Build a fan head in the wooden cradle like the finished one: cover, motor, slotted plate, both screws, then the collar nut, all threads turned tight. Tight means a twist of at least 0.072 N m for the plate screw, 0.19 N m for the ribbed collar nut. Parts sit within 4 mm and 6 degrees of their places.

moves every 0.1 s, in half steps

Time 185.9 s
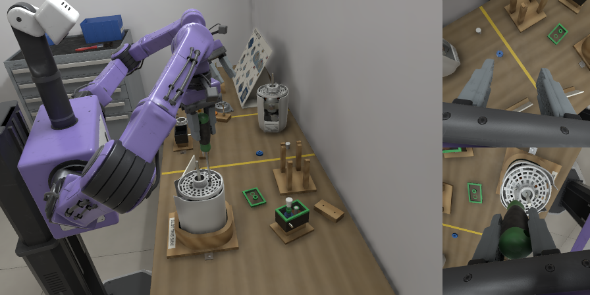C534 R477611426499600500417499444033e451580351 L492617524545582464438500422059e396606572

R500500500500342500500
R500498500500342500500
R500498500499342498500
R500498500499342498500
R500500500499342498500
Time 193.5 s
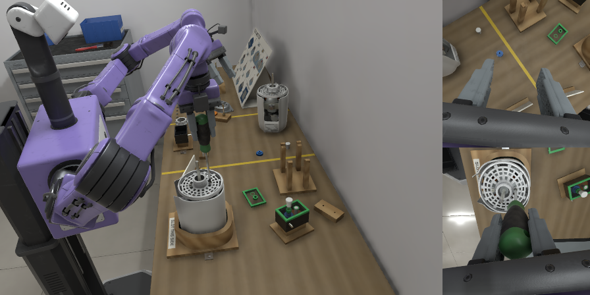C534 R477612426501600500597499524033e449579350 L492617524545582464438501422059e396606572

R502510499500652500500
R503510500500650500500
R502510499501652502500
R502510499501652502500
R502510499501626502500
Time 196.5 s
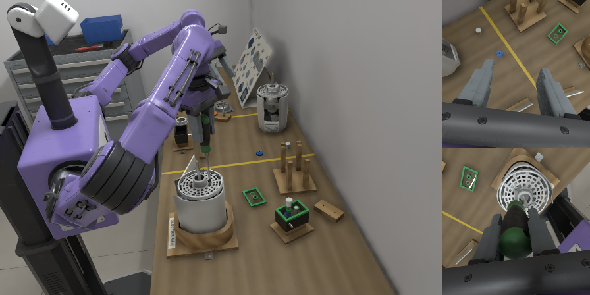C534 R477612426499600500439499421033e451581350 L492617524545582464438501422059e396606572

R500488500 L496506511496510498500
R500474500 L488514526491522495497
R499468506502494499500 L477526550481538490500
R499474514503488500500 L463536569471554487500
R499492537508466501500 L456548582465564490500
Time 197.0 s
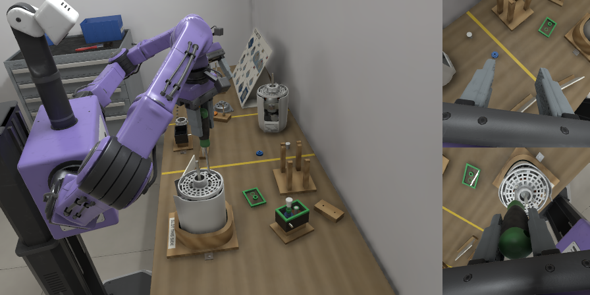C534 R477608427500600501441500419033e450579351 L489620530541577451425498434056e391611575

R503506560514444501500 L457556587462570492500
R505518579521424501500 L464558576464566494500
R506522586524414498500 L468556562468558495500
R505524591527410496500 L478548536476544499500
R505524591528410493500 L485538513484530500500
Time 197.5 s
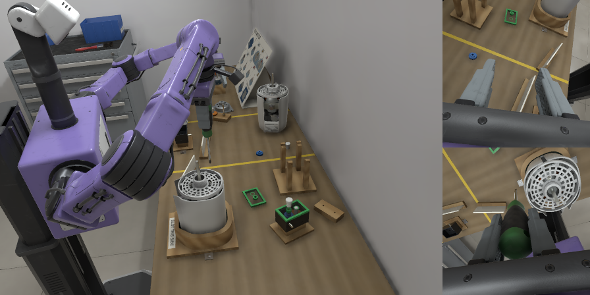C534 R478611441497599512486512402033e456581358 L482631545516559421404490473056e392617575

R505526594528410490500 L493526498493518501500
R507526593528412487500
R507526593531412485500 L499506496
R508526595532412482500
R508524595533412478500
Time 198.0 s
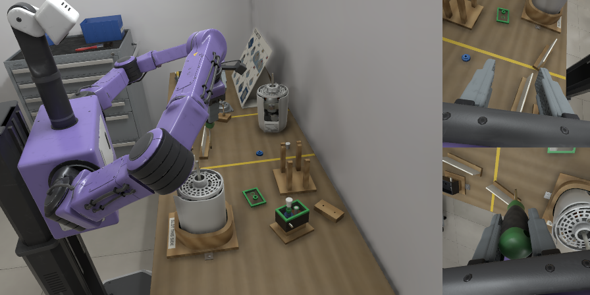C534 R479617462491595530552530420033e464586366 L481635545509557418402489481056e395618575

R508526595534414475500
R509526593534416472500
R509526593534416469500
R509526593535418466500
R511526595535420464500
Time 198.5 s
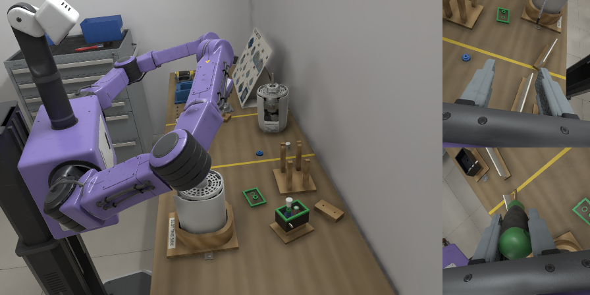C534 R481622481488588545592527471033e470593376 L481635545509557418402489481056e395618575

R511528595536422462500
R509528593537422460500
R509528593538424455500
R508528595539426453500
R507530593540428451500
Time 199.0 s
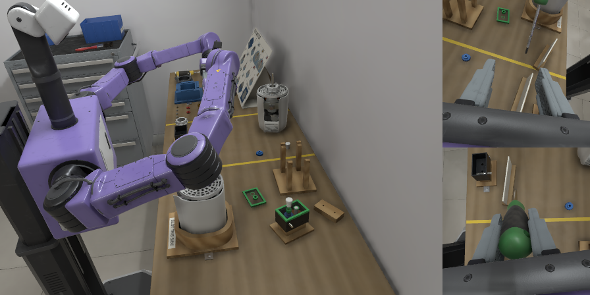C534 R483628501484579559596499528033e475601387 L481635545509557418402489481056e395618575

R507532593539430450500
R505534591539432447500
R507534590541434446500
R505532584539442447500
R504528574535450451500
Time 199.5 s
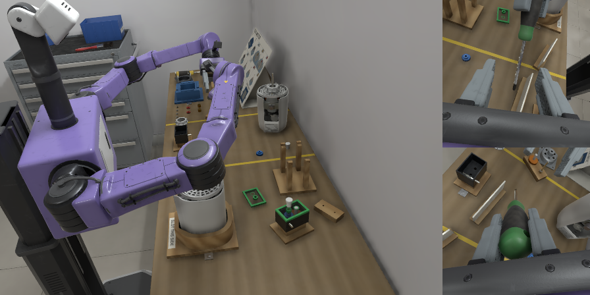C534 R484634519480568571566456561033e477612398 L481635545509557418402489481056e395618575

R503524560528460459500
R501518546523468468500
R501512533517478476500
R499508521511486485500
hold
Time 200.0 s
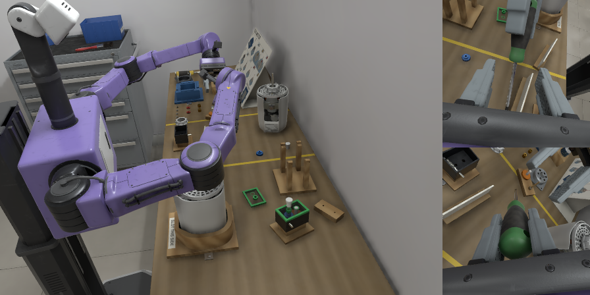C534 R484637527479562576544437564033e476618405 L481635545509557418402489481056e395618575

hold
R500500500
R500500500
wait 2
L502512483
L504524463
L505536447499500498500
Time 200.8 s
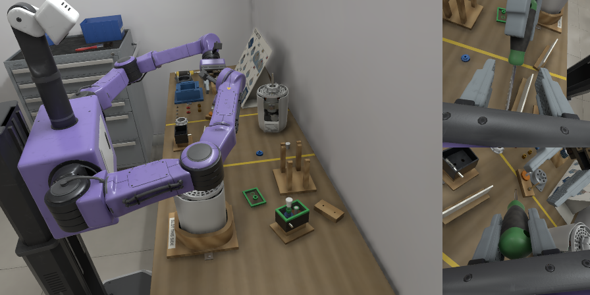C534 R484638527479562576543436564033e476619405 L481636543509557418402489481056e394619575

L506540441
L505536447
L504528458
L502516475
L501508486
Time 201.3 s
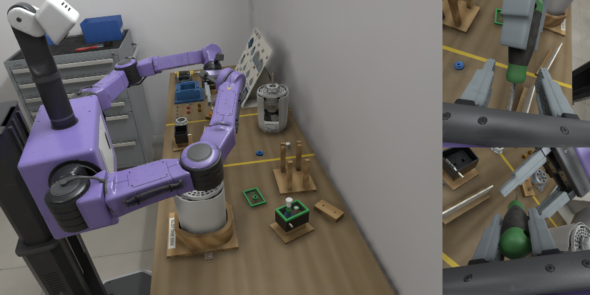C534 R484638527479562576543436564033e476619405 L482643533510556418402489481056e394621575

hold
hold
hold
L500498500500500500460
L500498500500500500460
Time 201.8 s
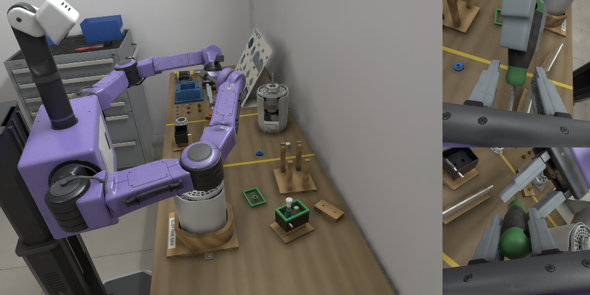C534 R484638527479562576543436564033e476619405 L483643532510556418402489481030e394621575

L500500500500500500460
L500500500500500500490
L500500500500500500490
L500500500500500500490
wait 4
R500500500500500500525
hold
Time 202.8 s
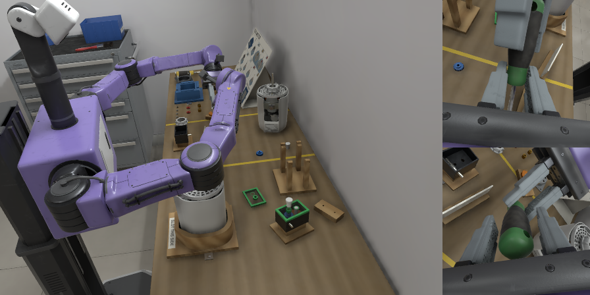C534 R484638527479562576543436564054e476619405 L483643532510556418402489481027e394621575

hold
R499500498
R501490489
R507476471
R515456446
R521440425
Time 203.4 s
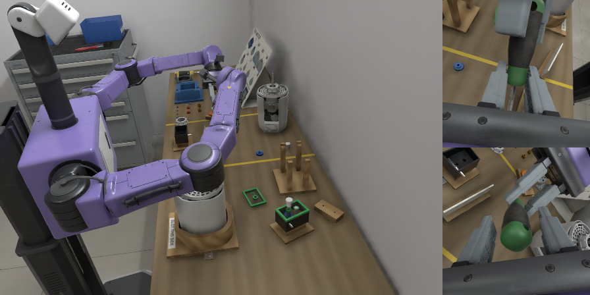C534 R485635524479562576543436564058e477617402 L483643532510556418402489481027e394621575

R530440408497512503500 L499498498
R543452389488534507500
R558470375481556515500
R565478361478572521500
R567482352479578525500 L503516503507500499500
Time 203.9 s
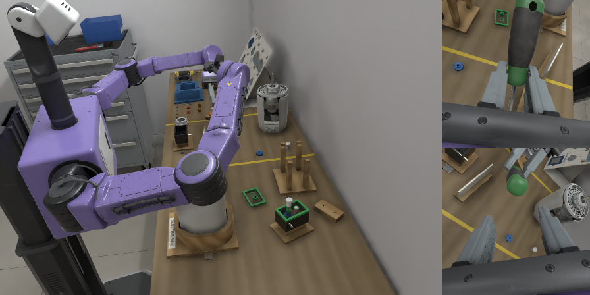C534 R493626505491566575558442558058e477610382 L483643532510556418402489481027e394621575

R567480346482582528500 L508544506518500500500
R566480344484582531500 L514586514537498501500
R563478344487582531500 L522624521552498501500
R562476345491582533500 L524652527564496502500
R559474345494582534500 L527664530571496504500
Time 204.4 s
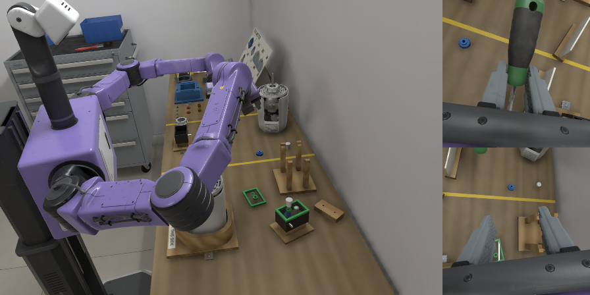C534 R507622471519575563592464515058e470603360 L486661535510575434403494478027e396622575

R559474345498582535500 L523658528568496504500
R559474345501582536500 L519640523558498501500e532516489
R557474349505580535500 L513614515541498500500e525520490
R553476360507576531500 L506586508e513520494
R547478378509566524500 L501556504510498500500e507516496
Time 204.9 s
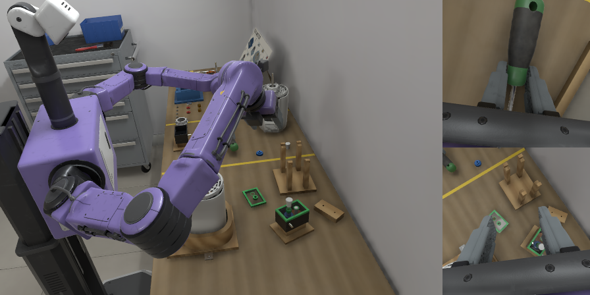C534 R519616440532580550592488462058e461602345 L489688539509594466403501475027e402625572

R542482400508556519500 L498528501503500500500e502510499
R533488424507542515500
R524492447506530511500 L500502500
R515496467504518507500
hold
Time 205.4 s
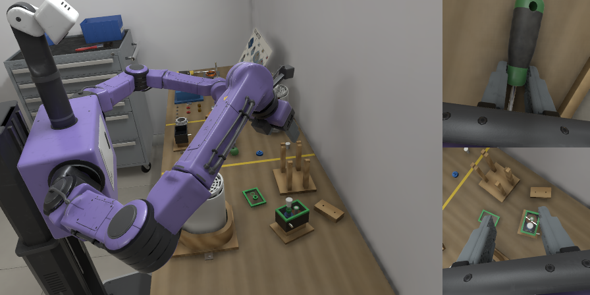C534 R525614426537581544578499437058e457602340 L489692540509594467403501475027e403626572

R503498495
hold
hold
hold
L500502500500500500524
hold
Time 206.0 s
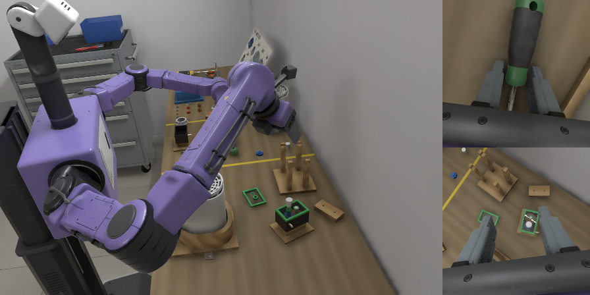C534 R526613424537582544576500435058e457602340 L489692540509594467403501475035e403626572

hold
hold
L500482500
L501452502
L499420508499488498507
L492394519496464498500
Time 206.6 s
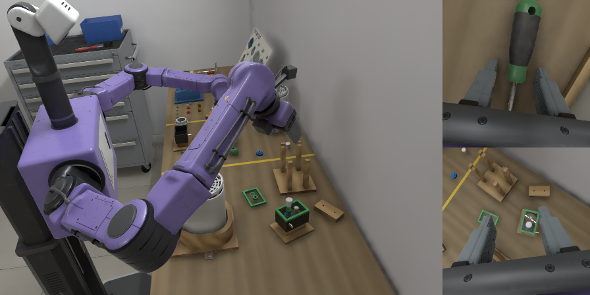C534 R526613424537582544576500435058e457602340 L489688540509594467403501475051e402624572

L475394542492440496512
L452410573489420493500
L428438598488410492510
L410464611488406492500
L399482614488406489509
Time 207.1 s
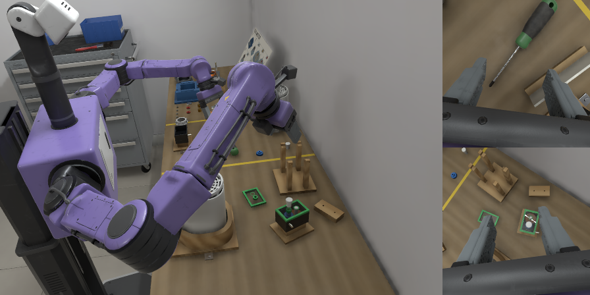C534 R526613424537582544576500435058e457602340 L479670554531591472429502429077e379621578

L393494612491406489500
L390502612493406488508
L386506610494404487500
L383512609494406487500e352520449
L382516608497408487500e368516440
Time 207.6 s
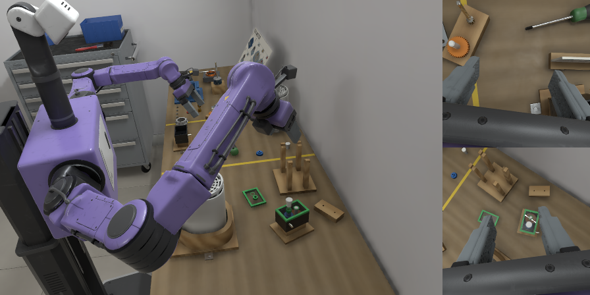C534 R526613424537582544576500435058e457602340 L459669575550586492482501402094e345626573

L389522602498414488500e388510439
L404524592501424489500
L428528570501440492500
L453534547502460496500
L476530525502478499500
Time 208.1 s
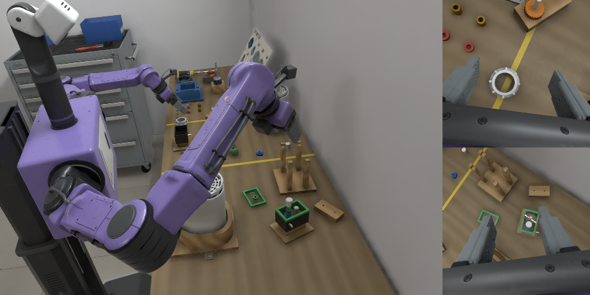C534 R526613424537582544576500435058e457602340 L439675594553582521538499408094e328628563

L489522512
L497510503500496500500
hold
hold
hold
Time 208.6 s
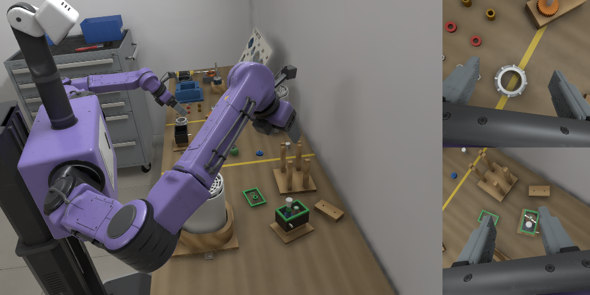C534 R526613424537582544576500435058e457602340 L437677595552582524542500409094e327629562

L501518502500500500493
L500540503500500500484
L500560503
L500566503
L498558501
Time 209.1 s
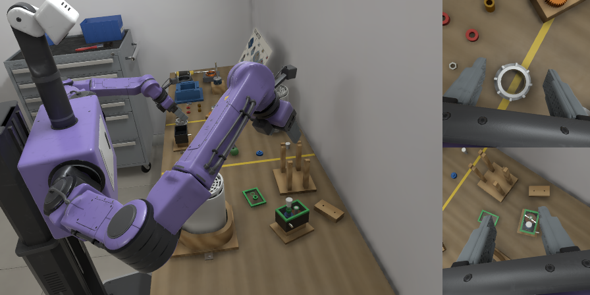C534 R526613424537582544576500435058e457602340 L437686596552582524542500409078e328629563

L500544500500502500500
L497526500
L500512500501502502497
hold
L500500500
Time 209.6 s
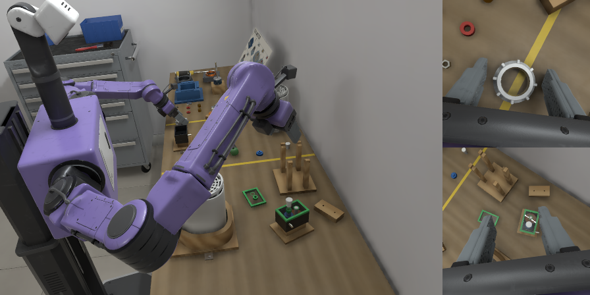C534 R526613424537582544576500435058e457602340 L437691596552582524541500409075e329630563

hold
L499500498500500500460
L500500500500500500460
L500500500500500500490
L500500500500500500490
L500500500500500500490
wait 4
L500494500
L504486499
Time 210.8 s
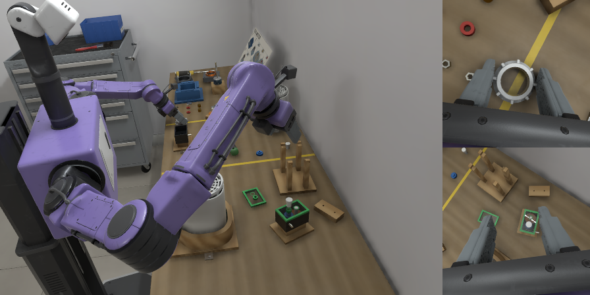C534 R526613424537582544576500435058e457602340 L437691596552582524541500409056e329630563

L514470489500504500500
L530454473500506500500
L554434446500512500500
L576418419502518499500
L588410399500522500500
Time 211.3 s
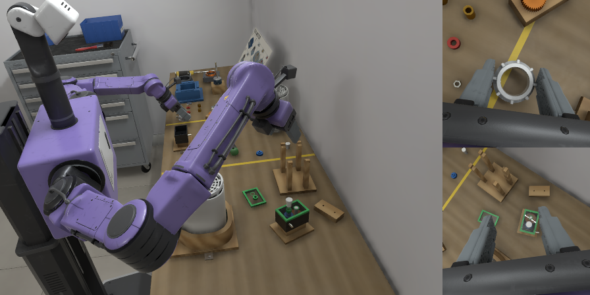C534 R526613424537582544576500435058e457602340 L444681589553582521537501407056e332629566

L589408385500524500500
L586410378500524500500
L583412372500526500500
L577414367500526500500
L571416363500526500500
